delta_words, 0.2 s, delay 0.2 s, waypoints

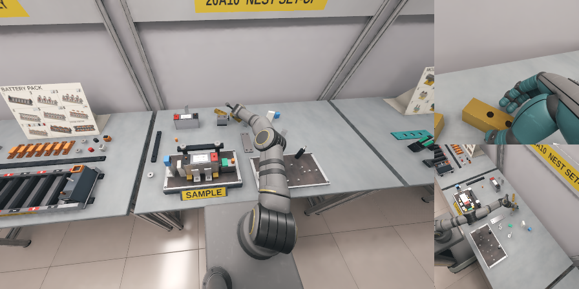R 130 661 752, -32 87 38, 77 0 64, 35, tips 12 15 104, 18 63 106, 4 64 105. Base. Head -6 53. Camera 690, 0 80 61, 100 0 0

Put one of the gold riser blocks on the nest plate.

R down 8 tipaway 1 close 1t500500500i500500500m500499500 B500500500 E501500
